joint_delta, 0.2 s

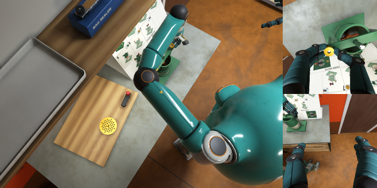R joints 4 73 68 136 103 -98 110, 319 -375 313, 66 25 -71, 35 -94 0, 126, tips 0 -75 146, 12 74 147, -12 74 147. L joints 109 35 -74 78 -82 92 157, 512 7 161, -1 -1 -100, 1 100 -1, 18, tips 0 18 145, 12 -16 146, -12 -19 146. Torso joints 456. Base. Camera 159 435 1048, 25 -17 -95, -58 -81 -1

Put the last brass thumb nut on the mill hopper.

R500501499499500501500500t500500500i500500500m500500500 L496496505495493507318485t500490496i500505499m500510497 B500500500
